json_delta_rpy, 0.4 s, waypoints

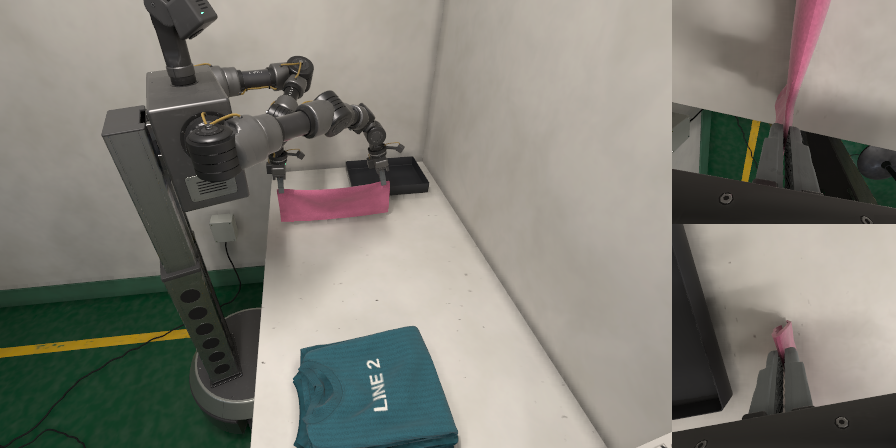R 669 15 162, 20 -7 -98, -30 -95 0, 4. L 287 133 165, -4 1 -100, -29 -96 0, 4. Base. Camera 42 -1000 875, 30 73 -61, 92 -40 -3

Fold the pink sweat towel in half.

{"right": {"position": {"x": -4.6, "y": -15.4, "z": -19.4}, "rotation": {"roll": 0.9, "pitch": -0.3, "yaw": -0.5}, "grip": 0.00}, "left": {"position": {"x": -4.9, "y": -14.2, "z": -19.1}, "rotation": {"roll": 0.1, "pitch": 0.0, "yaw": 0.0}, "grip": 0.00}}
